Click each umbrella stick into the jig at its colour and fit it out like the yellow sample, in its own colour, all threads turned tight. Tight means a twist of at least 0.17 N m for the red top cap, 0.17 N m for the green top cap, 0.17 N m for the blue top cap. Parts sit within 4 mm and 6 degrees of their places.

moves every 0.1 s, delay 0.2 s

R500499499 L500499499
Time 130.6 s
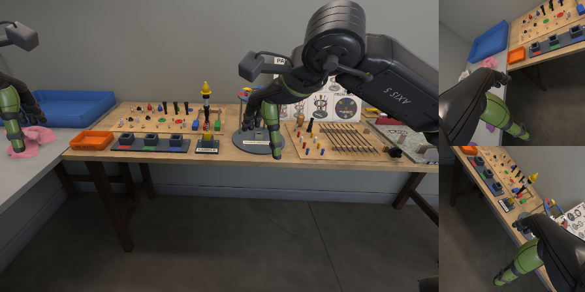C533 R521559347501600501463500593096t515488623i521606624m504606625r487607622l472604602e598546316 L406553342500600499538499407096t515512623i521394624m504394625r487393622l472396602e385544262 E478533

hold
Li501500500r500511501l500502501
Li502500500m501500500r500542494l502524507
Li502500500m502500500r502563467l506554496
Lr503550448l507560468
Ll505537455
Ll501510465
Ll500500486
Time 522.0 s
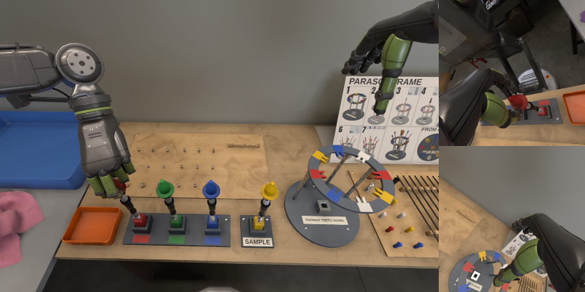C549 R563554333501600500499500600096t515488623i521606624m504606625r487607622l472604602e623540274 L444598310499600500457500590030t515476624i524431625m506431625r490460565l479461559e385534285 E500549

L499500499500441500500
L499499499501443500500
L500499498501447499500e484516456
L501499499500453499500t500499500m500501500
L501499499500463499500t500495500i500504500m500505500
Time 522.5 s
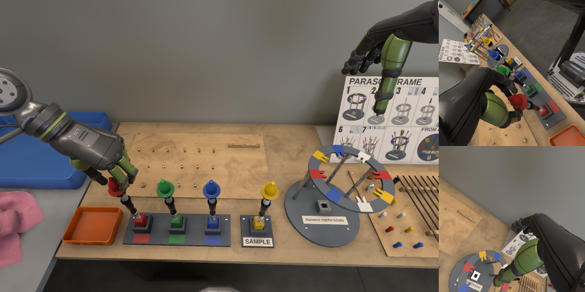C549 R563554333501600500499500600096t515488623i521606624m504606625r487607622l472604602e623540275 L444598310499600500400499503030t515476624i524431625m506431625r490460566l479461559e370543260 E500549

L501499499500477500500
L500499499500488500500t500495500i500504500m500505500
L500499500500494500500t500496500i500504500m500505500
L500499499500501500500t500501500i500504500m500505500
L501499499500509500500i500499500m500505500
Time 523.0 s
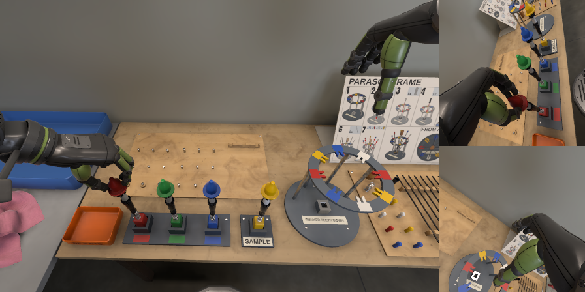C549 R563555333501600500499500600096t515488623i521606624m504606625r487607622l472604602e623540275 L444598310501600500415501448022t515472624i524434625m506436625r490460566l479461559e367548249 E500549

L500500499500522501500t500495499i499501500m500501499e502498512
L500500499500536501500t501488497i499503499m500502498r500500498l500499498
L501500498499546500500r500500497l501500497e508494532
L502499499500550500500t500490497i499506498m500503498r500500497l501499497
L502499498500552500500t500491498r500500497l501499497
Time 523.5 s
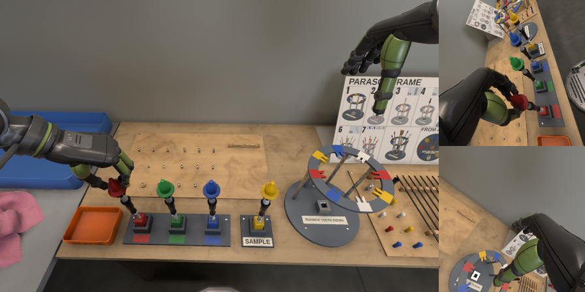C549 R563555333501600500499500600096t515488623i521606624m504606625r487607622l472604602e623540275 L444598310500600500403500475018t516470624i524435626m506439625r490460565l479461559e368547254 E500549

L502498498500552500500m500503499r500500497
L501498498500553500500r500500497l500500498e524490544
L501498498500553500500
L501498498500552500500r500499497l500500498e529491539
L500499499500552500500e530487534
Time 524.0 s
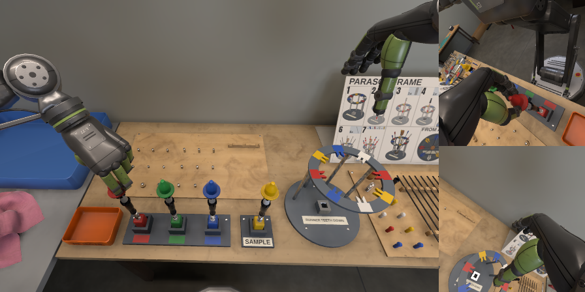C549 R563555333501600500499500600096t515488623i521606624m504606625r487607622l472604602e623540274 L445598309500600500423500564017t516469624i523435625m506439625r490460560l479460555e377543276 E500549

L500498499500552500500
L500498498500552501500t499491498r499499498l500499498e526493525
L500499498500552500500e526490521
L499499499500552500500e525480515
L499498499500552500500r500498499l500499500e524475510
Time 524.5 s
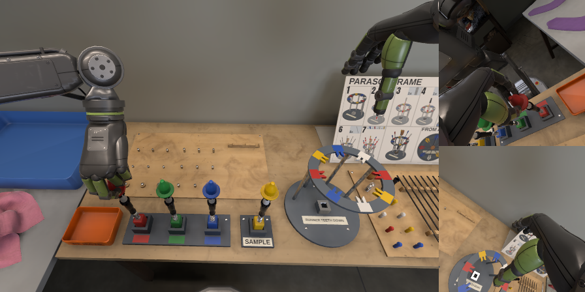C549 R563554333501600500499500600096t515488623i521606624m504606625r487607622l472604602e623540274 L445598309500600500510500599017t515470624i523435625m506439625r490459557l479460552e392538293 E500549

L499498498500552501500e517481506
L499499498500541501500t500495498i500503499m500502499r500499500e512486503
L500499499500520500500t500499500i500501500m500501500r500501500l500501500
Lt500502500i500498500m500498500
Lt500504500i500496500m500496500r500501500
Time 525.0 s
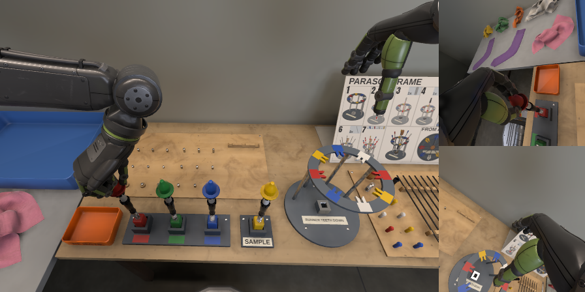C549 R563555333501600500499500600096t515488623i521606624m504606625r487607622l472604602e623540274 L444598309499600500585501553017t515469624i524435625m506439625r490457556l478458551e402529298 E500549

L499499499t500506500i500495500m500492500r500501502l501500501
Lm500493500r500501504l501502503
Lt500502500i499500500m500496500l501501505
L499499499500488500500i500501500r500501506
L498499500500466500500l500500502e494503497
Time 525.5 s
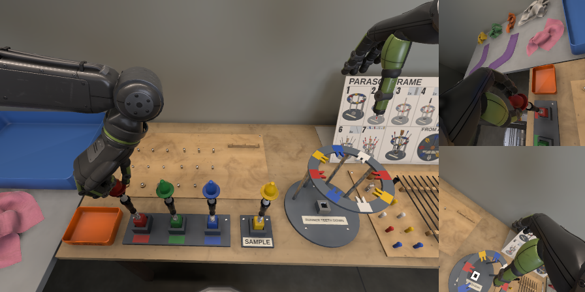C549 R563555333501600500499500600096t515488623i521606624m504606625r487607622l472604602e623540274 L445598309499600500587500549030t515475624i524429626m506432625r490459558l478460552e402528298 E500549

L497499501500448499500r500500504l500500502
L498499501500441499500r500500502e482505488
L498499500500440500500r500500502l500500502
L499498500500442500500e474505479
L499499499500442500500l501500501
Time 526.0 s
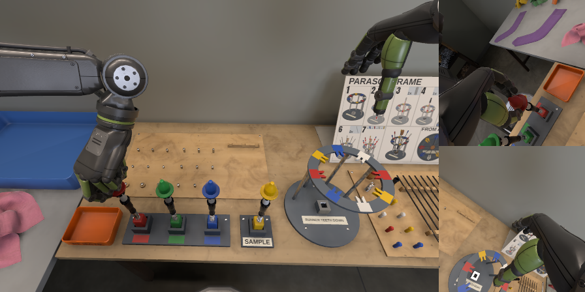C549 R563554333501600500499500600096t515488623i521606624m504606625r487607622l472604602e623540274 L444598309500600500538500592030t515476624i524430625m506431625r490460565l478460557e397530295 E500549

L499499499500441500500l501500501
L499500499500441500500
L499500499501441500500
L499500498501441500500
L499499499500441500500
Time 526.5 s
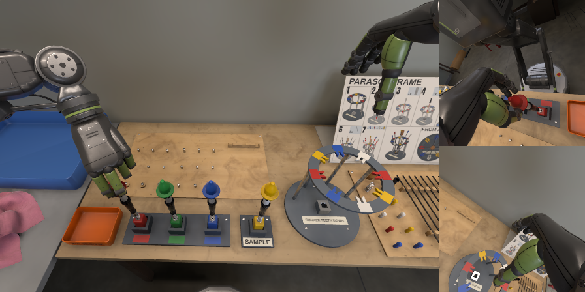C549 R563555333501600500499500600096t515488623i521606624m504606625r487607622l472604602e623540274 L444598310500600499435501576030t515476624i524430625m506431625r490460566l479461559e381535280 E500549

L500499499500444499500
L500499499500449499500
L501499499500453500500t500496500i500504500m500503500
L501499499500465500500t500495500i500505500m500505500
L501499499500479500500t500495500i500506500
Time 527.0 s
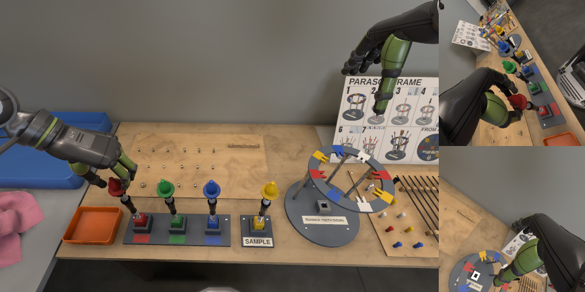C549 R563554333501600500499500600096t515488623i521606624m504606625r487607622l472604602e623540275 L444598310501600499402500482030t515476624i524430625m506431625r490460566l479461559e368545255 E500549

L500499499500490500500t500496500i500506500m500505500
L500499499500496500500t500501500i500503500m500505500
L500499499500503500500t500501500i500500499m500505500
L500499499500510500500t500497499i499503499m500500499
L500500499500524500500t501490498i499505499m500501499r500500499l500500499
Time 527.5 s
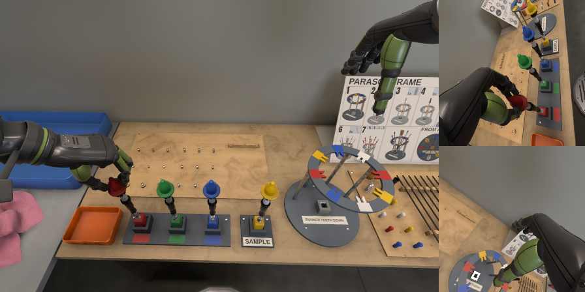C549 R563555333501600500499500600096t515488623i521606624m504606625r487607622l472604602e623540275 L444598310501600500415500447020t515472625i524436626m506437625r490460566l479461559e367549249 E500549

L501500499500539500500t501487497i499507499m500503499r500500497l500500497e506496526
L502499499500547500500
L502500498500551500500i499508498m500504498r500500497l501500498
L502499498500553500500t500487497m500505498r500500497l501499498e518486544
L502499498500552500500l501499498
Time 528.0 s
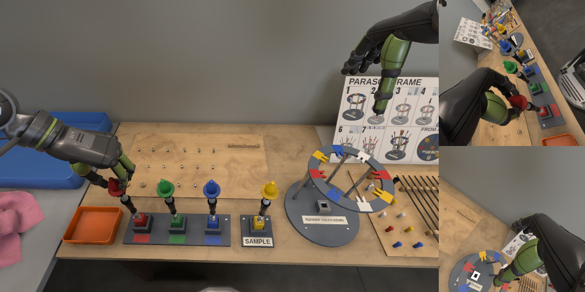C549 R563554333501600500499500600096t515488623i521606624m504606625r487607622l472604602e623540275 L444598310500600499400500496018t515470624i524437626m506438625r490460563l479460557e369547259 E500549

L501499498501552500500t501485496i499508497r500500497l500500498
L501499498501553500500l500500498e527491541
L500499498500552500500m500505497r500499497l500500498
L500499499500552500500l500499498e530489534
L500499499500553500500
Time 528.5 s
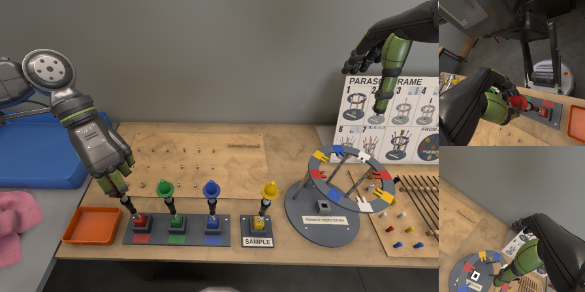C549 R563554333501600500499500600096t515488623i521606624m504606625r487607622l472604602e623540274 L445598309500600500441500580017t515470625i525437626m506438625r490460560l479460554e380541281 E500549

L500498498500552500500r499499498l500499499e527492525
L500499498500552500500e526488520
L500498498500551500500e525480514
L499498498500552501500r500498499e521481510
L499498498500552501500t500486496m500505498r500499500e518480506
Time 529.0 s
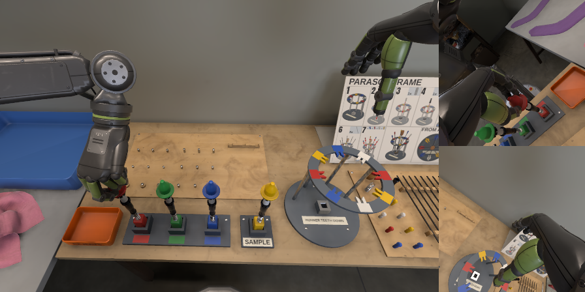C549 R563555333501600500499500600096t515488623i521606624m504606625r487607622l472604602e623540274 L445598309500600499533500594017t515470624i525437625m506438624r490458557l478458551e395537295 E500549

L499499499500538500500t500493498i499504499m500503499e513482502
Lt500501500i500499500m500499500r500501500
Lt500502500i500498500m500498500
Lt500504500i500496500m500496500
Lt500505500i500494500m500494500r500501502l500501501
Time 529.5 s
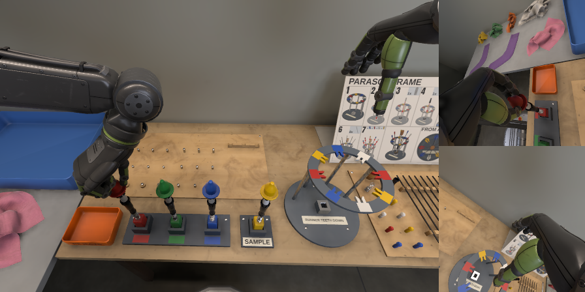C549 R563555333501600500499500600096t515488623i521606624m504606625r487607622l472604602e623540274 L444598309500600500587501549019t515471625i525436626m506438625r490458556l478458551e402528298 E500549

Li499496500m500494500r500501504l501503503
Lt500502500m500497501l500502505
L499499499500485500500r500501506l500501503
L499498499501461500500l500500502e493503496
L499499499501445500500r500500504l501500502
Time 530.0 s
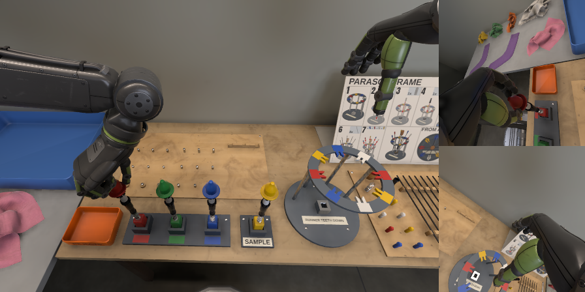C549 R563555333501600500499500600096t515488623i521606624m504606625r487607622l472604602e623540274 L444598309500600499587501549030t515476625i524430626m506430625r490459560l479461554e402528298 E500549

L499499500500441499500r500500502e481506488
L499499500500441499500r500500502l500500502
L499499499500441500500r500500501l500500502e473504477
L499500499500441500500e468512472
L499499499500441499500
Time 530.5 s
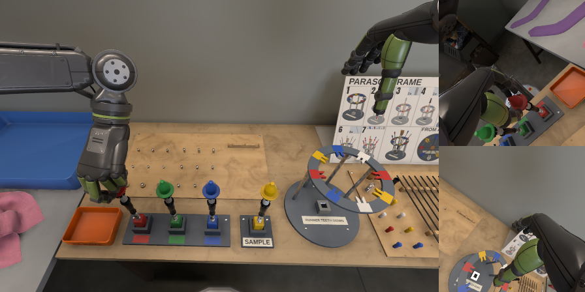C549 R563555333501600500499500600096t515488623i521606624m504606625r487607622l472604602e623540274 L445598309500600500513500599031t515476625i524430626m506431626r490460565l479461558e394531293 E500549

L499499499500442499500
L499499499500441500500
L499499499500441500500
L499500499500441500500
L500500499500444500500
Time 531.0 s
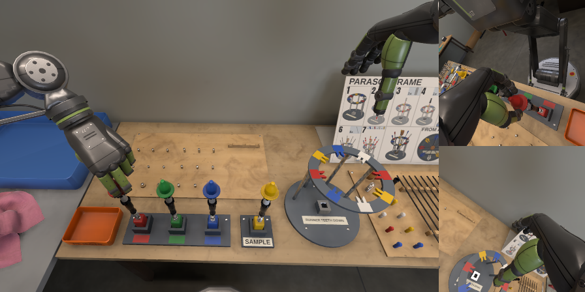C549 R563554333501600500499500600096t515488623i521606624m504606625r487607622l472604602e623540274 L445598309500600499417500556031t515476625i524430626m506431626r490460566l479461559e377538273 E500549

L500499499500450500500
L500498499500456500500t500494500i500506500m500506500
L501499499500468499500
L501499499500482499500t500494500i500506500m500506500
L500499499500491500500t500498500i500506500m500506500
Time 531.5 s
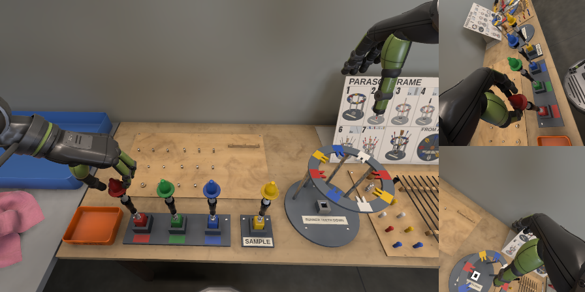C549 R563554333501600500499500600096t515488623i521606624m504606625r487607622l472604602e623540275 L444598310500600499407500463028t515475625i524432626m506432626r490460566l479461559e367548251 E500549

Lt500500499i500501500m500506500
L500500499500504501500t501497499i499503499m500502499
L500500499500513500500t501490498i499504498m500502498r500500499
L500500499500528500500t502486497i499506498m500504497r500500497l501500497
L501499499500541500500t501487497e506493527
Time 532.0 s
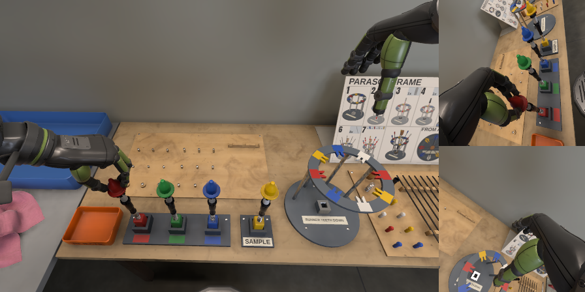C549 R563555333501600500499500600096t515488623i521606624m504606625r487607622l472604602e623540275 L444598309501600500414501449019t515473624i524437626m506439626r490460566l479461559e367549249 E500549

L502499499500548500500t500489497i499507498r500500497
L502499499500551500500t500488497i499508498r500500497l501500498
L502499499501552500500t500489497i499507498l501499498
L502499499501553500500t500488497i499508498r500500497l500500498e523487545
L501498498500553500500t500487496m500505498l500500498
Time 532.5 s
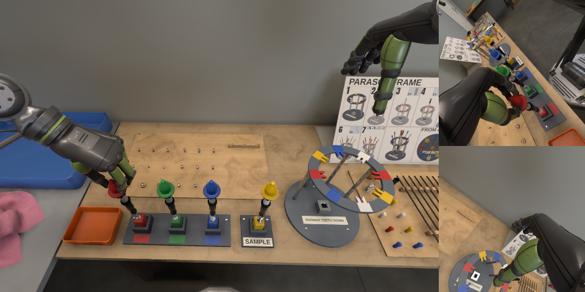C549 R563555333501600500499500600096t515488623i521606624m504606625r487607622l472604602e623540275 L445599309500600499402500519017t515470624i524437626m506439625r490460562l479461556e371545264 E500549

L500498499500552500500t500485496i498509498m500506498r500499497l500500498
L501499499500552500500t500487496i498508498m500505498l500499498e530491538
L500499499501552500500t500486496i498509497m500506497e530486532
L500498498501553501500t500485496r499499499l500499499
L500498498501552501500t500487496m500505498r499499499l500499499
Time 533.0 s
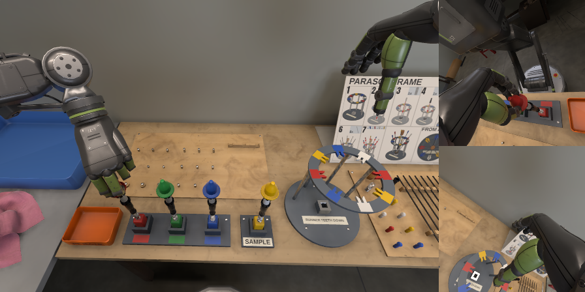C549 R563554333501600500499500600096t515488623i521606624m504606625r487607622l472604602e623540274 L445598309501600499461501592017t515470624i524437626m506439625r490460558l479460553e384540286 E500549

L500499498500551500500t500486496m499506498e525487518
L499499499500552500500t500485495r500499499l500499499e524480513
L499498499500552501500t500489497i499507498m500504498e520481509
L500498498500551501500t500491498i499506499m500503499e517480505
L500499499500533500500t500496499i500503499m500501499e511482501
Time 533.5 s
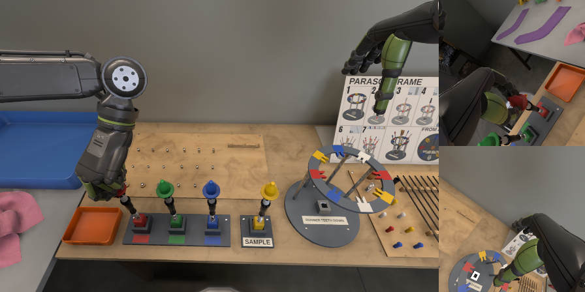C549 R563554333501600500499500600096t515488623i521606624m504606625r487607622l472604602e623540274 L445598309500600500554500584017t515470624i524437626m506439625r490458557l478459551e398534297 E500549

L499499499500512500500t500501500i500499500m499500500r500501500
Lt500503500i500497500m500498500
Lt500504500i499496500m500496500
Lt500505500i499494500m501491500r500501502l501502502
Lt500503500i500496500m500494500r500501506l501503503
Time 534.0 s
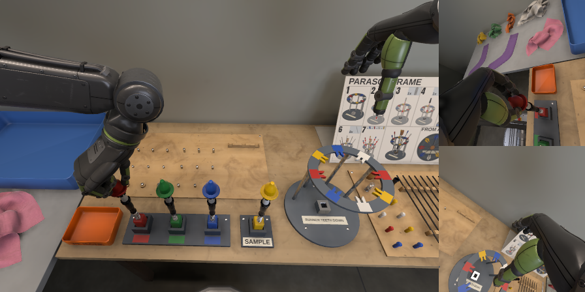C549 R563555333501600500499500600096t515488623i521606624m504606625r487607622l472604602e623540275 L445598309500600500588500548021t515473625i524435626m505438626r490459556l478458551e402527298 E500549

Lt500501500m500497500l500501504
L499499499500492500500l500501503
L499499500500471499500i500501499r500500502
L499499501500451499500r500500502l500500502e491504495
L499499500499442500500r500500502l500500502
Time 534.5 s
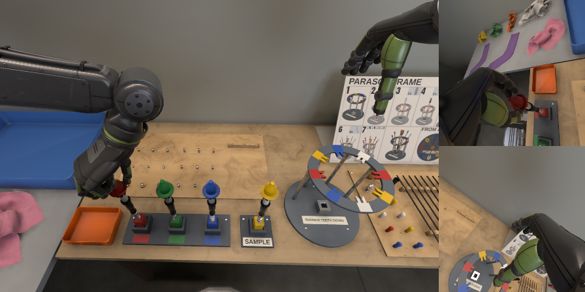C549 R563555333501600500499500600096t515488623i521606624m504606625r487607622l472604602e623540274 L445598309500600500585500552031t515476625i524430626m506431625r490460562l478461555e402528298 E500549

L500499500500440500500r500500502e479504485
L499499499500441500500r500500502l501500502
L499498499500441500500
L499499499500440499500l501500502
L499500499500442500500
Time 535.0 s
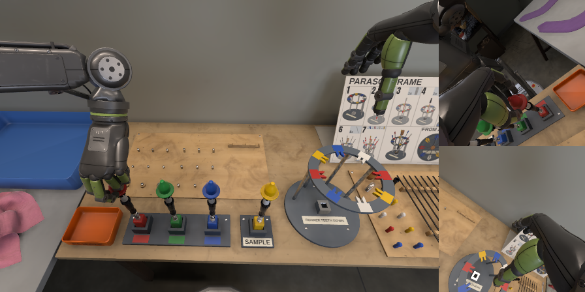C549 R563555333501600500499500600096t515488623i521606624m504606625r487607622l472604602e623540274 L445598309500600499501501600030t515476625i524431625m506431625r490460565l478461558e393530291 E500549

L499500499500442500500l500500501e465521458
L499499499500441500500
L499499499500440500500
L499500499500443500500
L500500499500447500500
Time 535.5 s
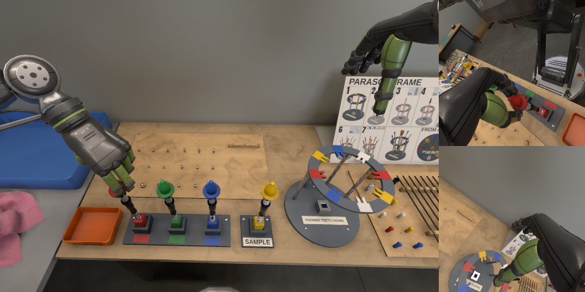C549 R563555333501600500499500600096t515488623i521606624m504606625r487607622l472604602e623540274 L445599309500600499411501545030t515476625i524431625m506431625r490460566l479461560e375540270 E500549

L501499499500452500500t500498500m501502500
L501498499500463500500t500494500i500504500m501505500
L501498499500477500500m500505500
L500499499500488500500t500495500i500504500m500506500
L500500499500494500500t501500500i500504500m500506500
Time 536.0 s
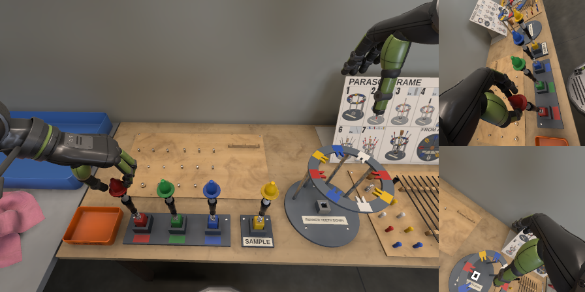C549 R563555333501600500499500600096t515488623i521606624m504606625r487607622l472604602e623540275 L445599310501600499410500457026t515474625i524432625m507433626r490460566l479461560e367549251 E500549

L500499499500501500500i500499500m500506500
L500499499500509500500t501495499i499501500m500502499
L500500499500522500500t501488497i499502499m500502498r500499498l500500498
L500500499500536500500i499503499r500500497l501500497
L501500499500545500500t499492498r500500497
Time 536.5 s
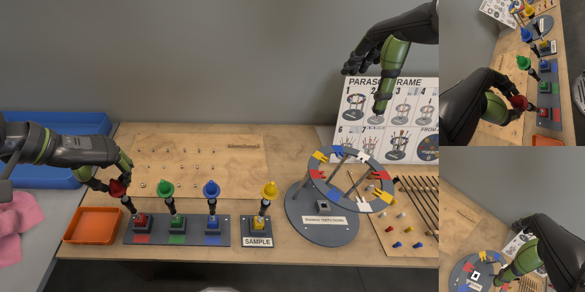C549 R563555333501600500499500600096t515488623i521606624m504606625r487607622l472604602e623540275 L445599310501600499412501452020t515472625i524435625m507439626r490460566l479461560e367549250 E500549

L501499499500550500500t499492498i499505499m499504498r500500497l501499497
L501499498500553500500t499491498r500500497
L501499498501552500500r500500497l500500498
L501499498501552500500r500500497l500500498
L501499498500553500500t499490497i500506498m500504498l500500498e527491542
